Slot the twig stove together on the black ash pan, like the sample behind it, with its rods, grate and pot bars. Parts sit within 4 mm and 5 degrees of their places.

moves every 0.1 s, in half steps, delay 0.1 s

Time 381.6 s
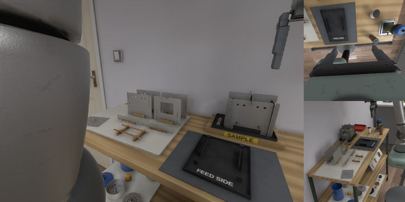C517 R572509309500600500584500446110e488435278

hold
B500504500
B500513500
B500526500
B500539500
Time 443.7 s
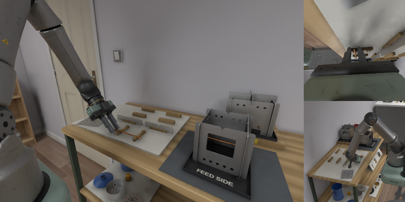C517 R459575380556575466551500586020e411453355

hold
hold
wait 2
R509478500
R523458496500502500500
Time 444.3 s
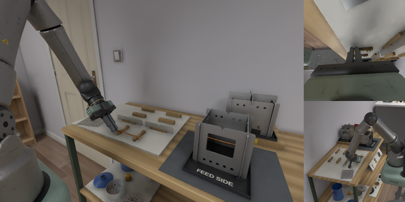C517 R459575380556575466551500586004e411453355

R554466485
R581484481500504500500
R594494479
R596496478500502500500
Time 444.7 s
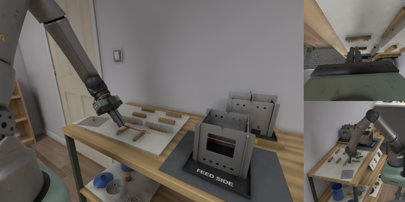C517 R470569377555576465553500585004e416450351

R595498476500502500500
R594500474501504497500
R587508467501504497500
R579516462
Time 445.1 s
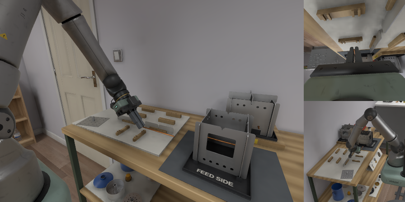C517 R491568372555576464555500583004e425450352

R564516463500502500500e525512516
R545510470
R522504483
hold
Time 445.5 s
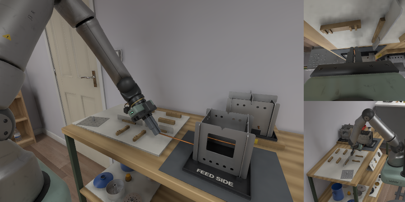C517 R505571364554576463556500583004e432453355

R500500500
hold
hold
R505500497
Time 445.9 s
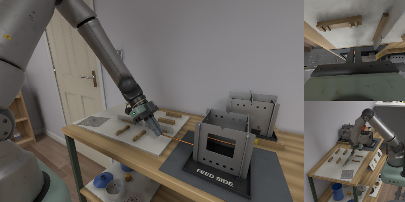C517 R506572363554575463556500583004e432453356

R510500494
R516500488
R524500482
R541500472
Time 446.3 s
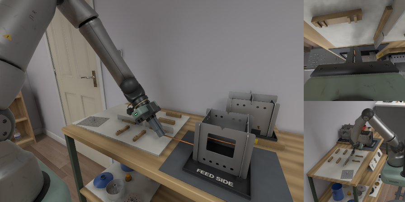C517 R509572361554575463556500583004e433453355

R557500463
R563500457
R565500456
R559500462
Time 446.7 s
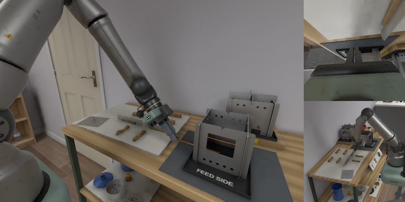C517 R521572353554576463556500583004e439454355

R550500467
R534498476
R525500483
R522500485
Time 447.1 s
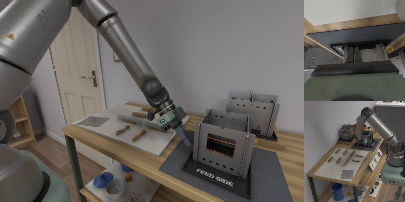C517 R531572346554576463556500583004e446455354

R522500485
R514500492
R505500497
hold
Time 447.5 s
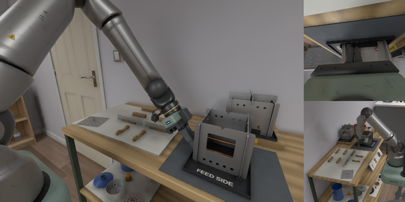C517 R535572344554575463556500583004e449456354

hold
R500500500500500500513
hold
hold
hold
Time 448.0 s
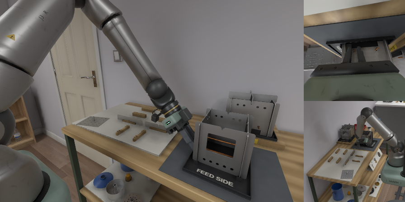C517 R535572344554575463556500583017e449456354

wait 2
R480490514
R459480528503502501503
R440478536508514502500
R432480541515526505500
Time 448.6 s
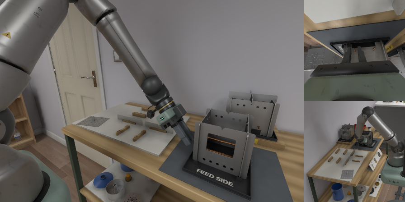C517 R530569347554576464557499582020e446453352

R419484548518530508500
R410486552518530508503
R406490554516528507500
R404492555516526507500
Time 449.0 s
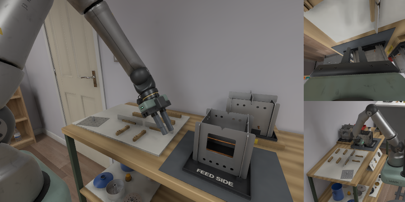C517 R513566357543583463573493568023e440448346

R404496555516526507500e467490491
R404498555516526507503
R404500557516526507500
R403500556517528506500
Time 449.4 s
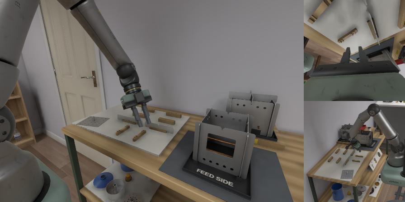C517 R489564371530589467586489549026e433445343

R403500556518530508500
R403498556518530508504
R403498556518530508500
R403500556518528508500
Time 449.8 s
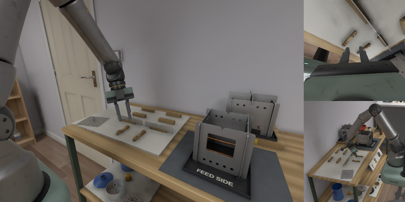C517 R467564383519595474596488527030e428444342

R405500556516528507500
R405498556516526507500
R404500557515524505500
R405500556515522505504e467506510
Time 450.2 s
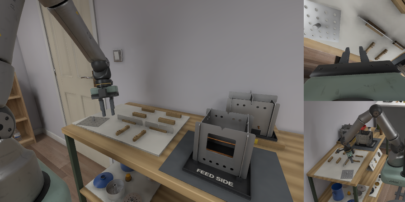C517 R446564396510598483599491505030e423444342

R407504555516522507500
R414508551516526507500
R435514539518530508500
R458516527518528508500
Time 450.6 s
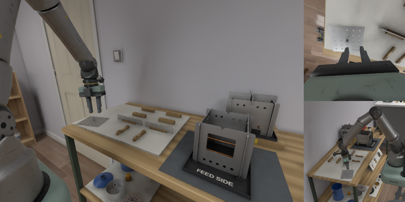C517 R426565408503600493599496485034e417446345

R480510514512518505500
hold
hold
hold
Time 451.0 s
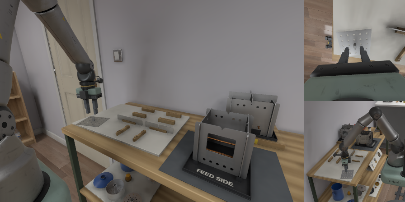C517 R422567410500600500597500474034e415446345

hold
R502516499500498500495
R502532499500498500490
R500534500
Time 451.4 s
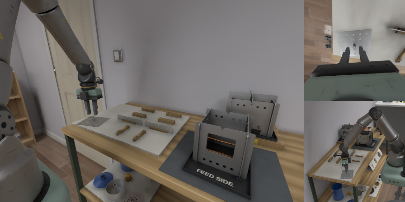C517 R423569410500600500597500475024e415446346

R500526500
R502514499
hold
hold
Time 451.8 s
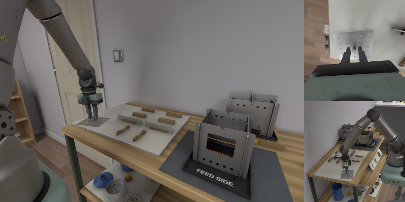C517 R423574410500600500597500475024e415449349

R500500500500500500476
hold
hold
hold
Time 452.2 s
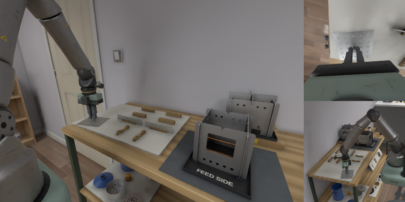C517 R423574410500600500597500475011e415449349

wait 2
R502484499500506500500
R507468496500514500500
R529460486500526500500
R551462473500534500500
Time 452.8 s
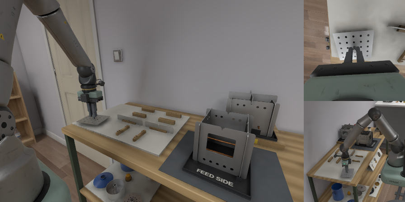C517 R424570409500600500595500468011e415447347

R573464463500534500500
R587466455500530500500
R592468452500528500500
R594470451500526500500
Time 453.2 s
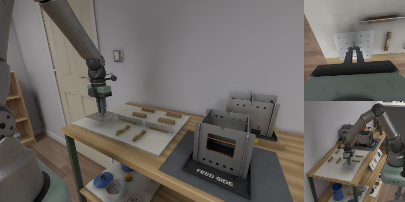C517 R441562401500600500584500445011e420442339

R594470451497530499500
R595472453497534499500
R595472453500534500500
R594472451500536500500
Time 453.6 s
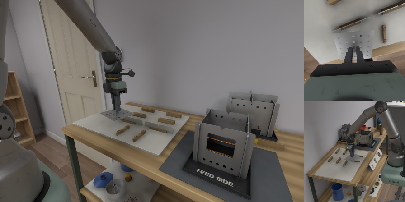C517 R462556390500600500568500427011e426439331

R594472451499536498500
R593472454499536498500
R594472451500536500500e516500496
R594470451500536500500
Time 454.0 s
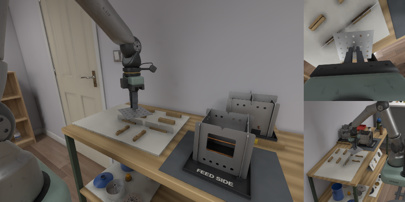C517 R483550379500600500545500411011e431438327

R594472451499536498500
R595472453499536498500
R595472453500536500500
R595472453500534500500
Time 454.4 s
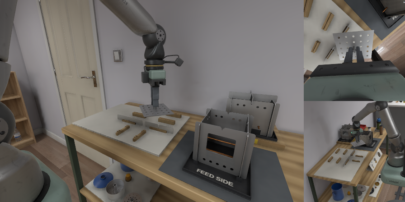C517 R504543368500600500519500402011e436439328

R595472453502534499500
R594472451501536497500
R594472451499534498500
R594474451500532500500
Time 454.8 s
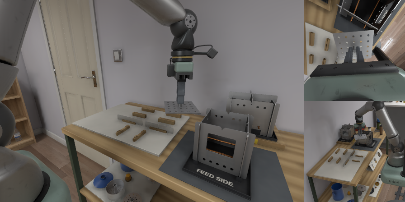C517 R525537357500600500492500400011e444442332

R594482451500532500500e558532529
R591488453499534498500
R579502462499534498500
R564514466500536500500
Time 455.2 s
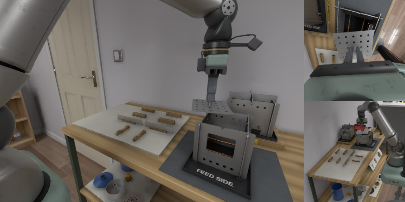C517 R543534348500600500470500405011e457448337

R541528479500536500500
R524534489499530498500
R509522495499518498500
hold
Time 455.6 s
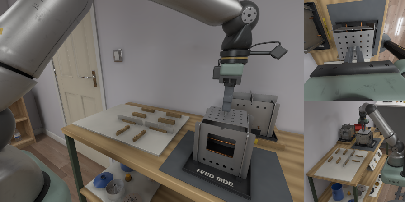C517 R553540342500600499445499416011e466455341

hold
hold
R500504500
R500508500502498499500
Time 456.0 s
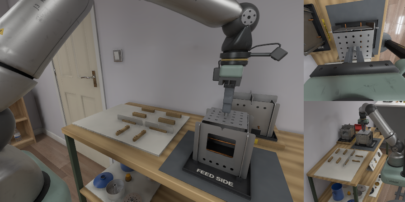C517 R553541342500600499444500417011e467455341

R500514500
R500520500
R498534501
R500548500
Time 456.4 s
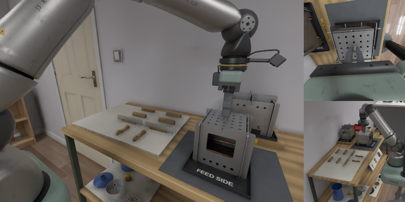C517 R553544342500600500445500416011e467456342

R500558500
R500564500
R500562500
R500556500
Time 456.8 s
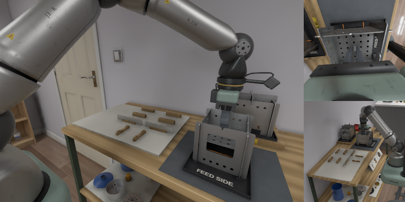C517 R553558342500600500445500417011e471460344

R500542500
R500524500e508514509
Re502508508
R498500501
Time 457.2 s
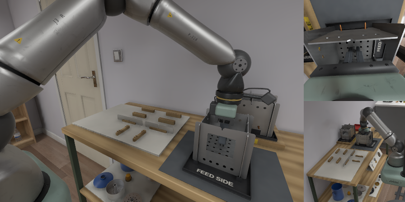C517 R553566342500600500445500416011e474464346

hold
hold
R500500500500500500513
hold
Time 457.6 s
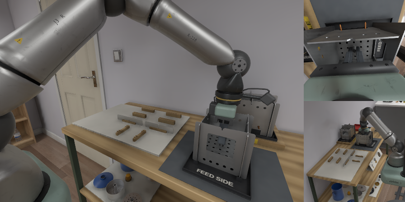C517 R553566342500600500445500416011e474464346

hold
hold
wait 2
R500474500
R500448500
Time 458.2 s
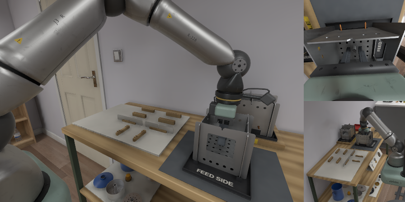C517 R553566342500600500445500416024e474464346

R500438500
R500436500
R500434500
R497436502501500502503
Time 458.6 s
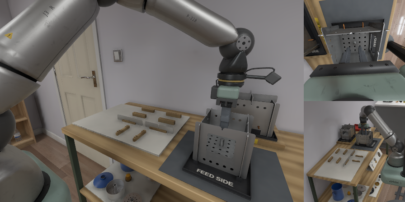C517 R553552342501600500445501417024e470459344

R482442517
R463452532
R442484552500498500500
R427518562
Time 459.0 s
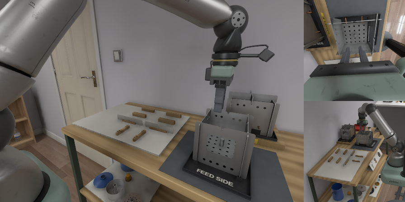C517 R547540347500600501445501416027e463454341

R423534567500498500500e446488522
R423536567
R423536567498498501500
R424536564498498501503
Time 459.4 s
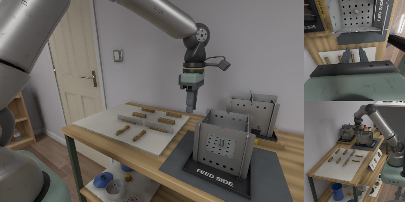C517 R531548362500600501446501416027e452450345

R425536566500498500500
R423536567
R426542563
R433550557500498500500
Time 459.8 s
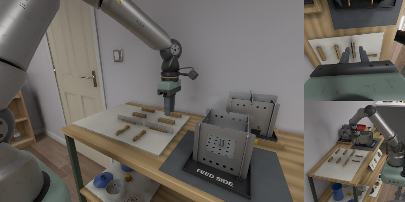C517 R514556377500600500447500415030e442450349

R456554539
R477550520
R492530507
hold
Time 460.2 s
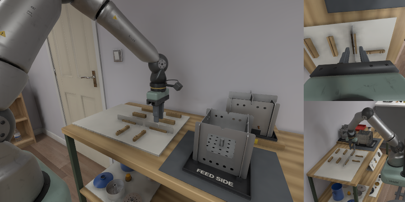C517 R505567384500600500448500415030e439453354

hold
R500498500
R500502500500498500493
R500516500
R501528502500500500495
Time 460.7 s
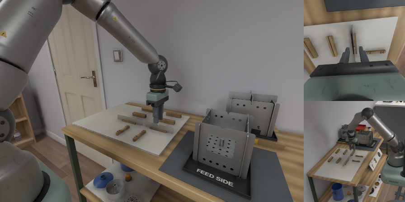C517 R505567384500600500448500414023e439453355

R501530502
R500526500
R501516497
hold
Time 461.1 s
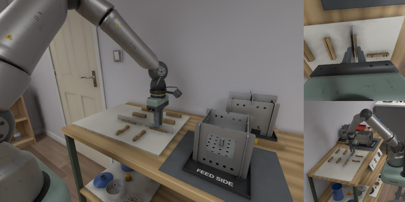C517 R505573384500600500448500414018e441456357

hold
R498500501501500502482
hold
hold
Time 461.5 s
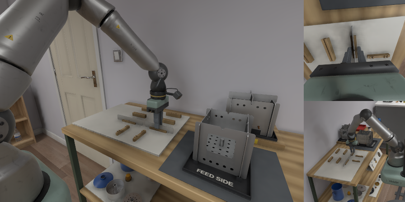C517 R505574384500600500448500414018e442456358

hold
hold
hold
R501476502
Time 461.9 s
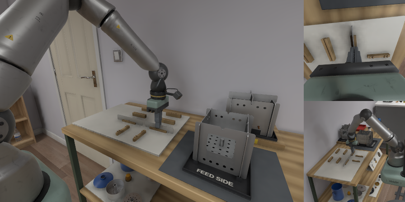C517 R505574384499600500448500414001e442456357

R502448499
R504424495e475474473
R511412491e477472467
R522410483500502500500e489472460
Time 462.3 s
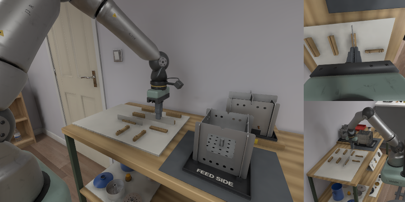C517 R506561384499600501448500414001e439452353

R534414471
R546426460500502500500
R557440451
R565458444498502501500
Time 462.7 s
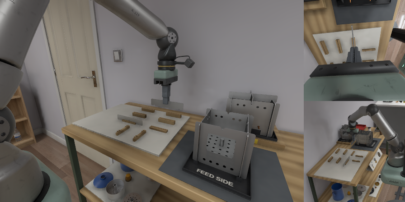C517 R513545378500600501447500415001e438447345

R571472439498504501500
R574484437
R574492437
R574498437
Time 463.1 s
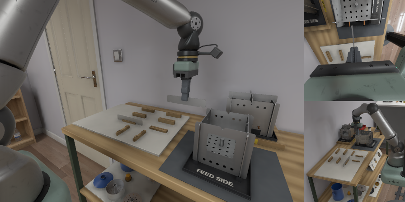C517 R530538363499600500446500416001e447447342

R573498435
R573502435500502500500
R571504439
R557512451499502498500
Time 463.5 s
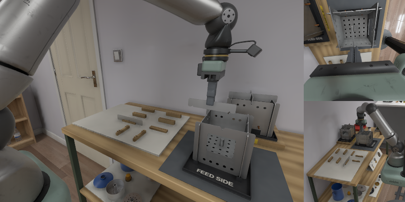C517 R546538348499600500445499416001e459452342

R538516467501502497500e532520504
R519510485502502499500e517512506
Re505504501
R500500500
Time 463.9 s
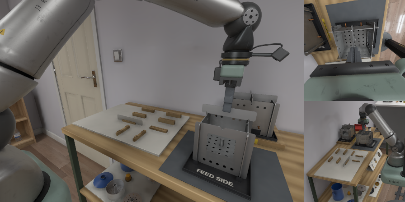C517 R553540342499600501444500417001e467456342

hold
hold
hold
R499504498
R499508498499500498500
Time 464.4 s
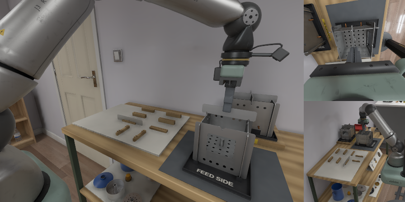C517 R553541342499600501444500417001e467456342

R500512500
R500514500
R500516500
R500516500
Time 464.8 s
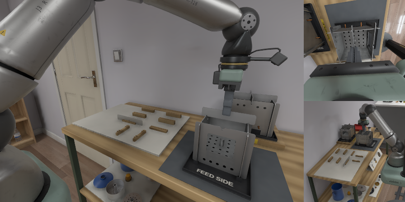C517 R553543342500600500444500417001e467456342

R500510500
R500504500
hold
hold
R500502500498500501516
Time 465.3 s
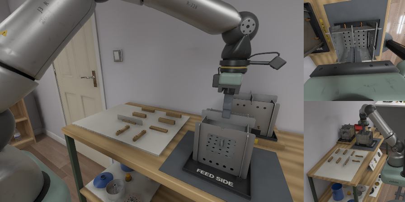C517 R553545342500600500444500417001e468457343

hold
R500502500500500500500
hold
hold
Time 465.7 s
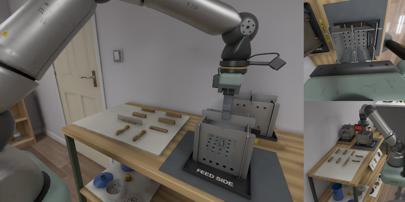C517 R553545342500600500444500417017e468457343

hold
R500474500
R493454504500500500503
R467458523500498500500
R442478547
